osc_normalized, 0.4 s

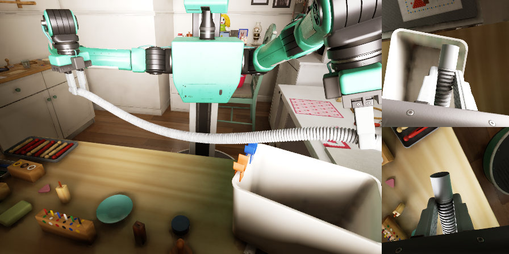R 443 -454 275, -1 0 -100, -87 49 1, 22. L 832 226 335, 18 33 -93, 87 -49 0, 23. Camera 1134 -51 512, -88 -2 -48, -3 100 0

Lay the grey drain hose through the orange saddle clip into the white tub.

[0.031, 0.005, -0.397, 0.000, 0.003, 0.007, 1.00, -0.001, 0.012, -0.356, -0.075, 0.043, -0.001, 1.00]
